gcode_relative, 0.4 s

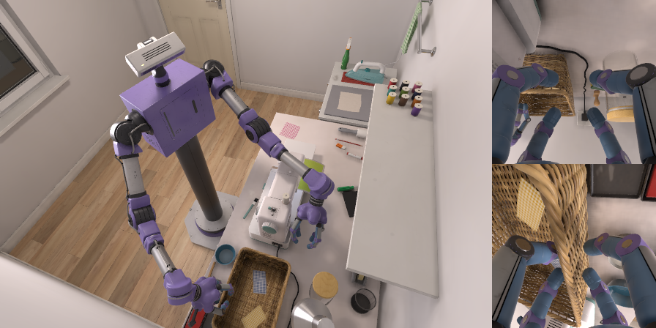R 692 -415 855, 27 37 -89, -89 46 -8, 39, tips 0 -27 179, 31 0 179, 0 31 179, -31 0 179. L 818 -14 927, 16 -59 -79, 49 74 -45, 64, tips 0 42 179, 42 0 179, 0 -42 179, -42 0 179. Camera 1019 -463 2109, -46 40 -79, 74 67 -9

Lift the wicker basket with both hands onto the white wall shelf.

T1 G91 G1 X0.1 Y-0.2 Z-0.4 A0.0 B0.0 C0.0 S25.7
T1 M100 (thumb) 0.0 6.4 0.1
T1 M100 (index) -4.6 0.0 0.1
T1 M100 (middle) 0.0 -4.6 0.1
T1 M100 (ring) 4.6 0.0 0.1
T2 G91 G1 X0.0 Y0.0 Z0.0 A0.0 B0.0 C0.0 S63.5
